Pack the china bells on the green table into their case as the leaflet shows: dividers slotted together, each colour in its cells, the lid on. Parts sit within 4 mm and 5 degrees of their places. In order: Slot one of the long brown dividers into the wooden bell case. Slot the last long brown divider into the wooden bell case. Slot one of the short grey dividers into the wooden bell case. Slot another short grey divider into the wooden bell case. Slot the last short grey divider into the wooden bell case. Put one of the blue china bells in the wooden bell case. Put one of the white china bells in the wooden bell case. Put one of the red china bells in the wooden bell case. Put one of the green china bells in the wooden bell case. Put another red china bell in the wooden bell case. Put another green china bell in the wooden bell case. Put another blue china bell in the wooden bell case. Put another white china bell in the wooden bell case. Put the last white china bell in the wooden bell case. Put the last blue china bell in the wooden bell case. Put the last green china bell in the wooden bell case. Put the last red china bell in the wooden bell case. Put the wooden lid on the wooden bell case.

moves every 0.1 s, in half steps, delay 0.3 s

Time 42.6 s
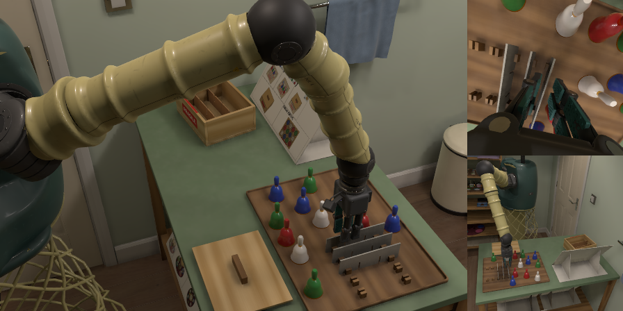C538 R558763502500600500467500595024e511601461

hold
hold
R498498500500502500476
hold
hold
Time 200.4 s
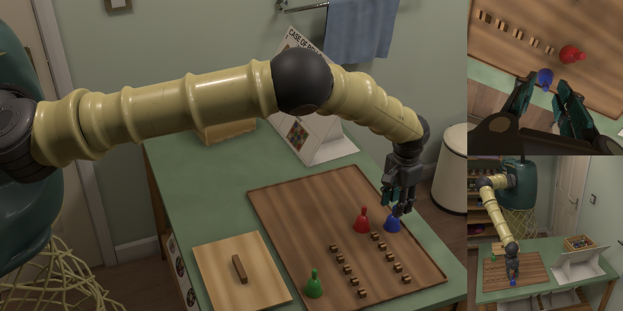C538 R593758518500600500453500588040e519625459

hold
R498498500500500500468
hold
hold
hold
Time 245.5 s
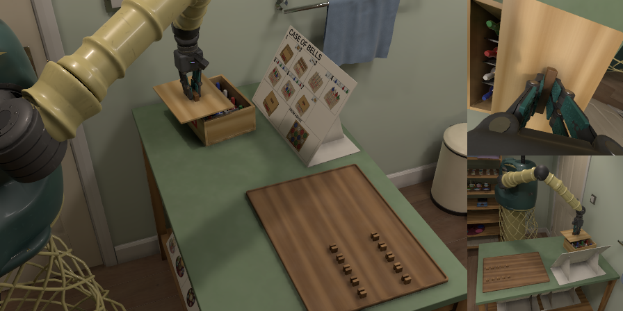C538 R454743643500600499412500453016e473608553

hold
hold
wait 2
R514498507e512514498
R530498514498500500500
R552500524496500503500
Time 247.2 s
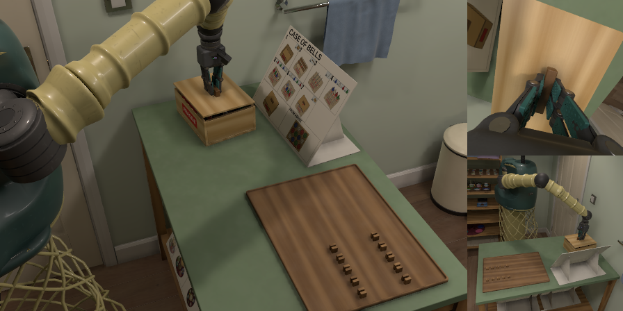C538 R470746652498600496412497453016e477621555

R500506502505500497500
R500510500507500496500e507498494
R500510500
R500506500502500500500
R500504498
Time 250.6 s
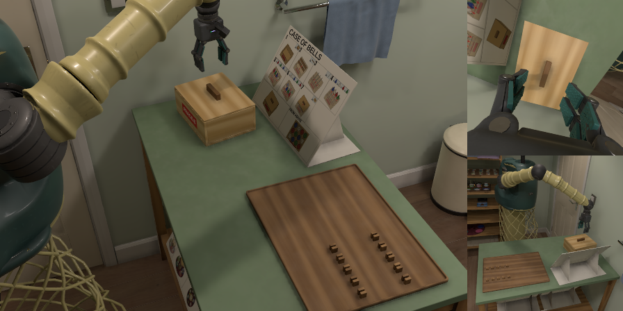C538 R471722653500600500412500453071e477606548

done
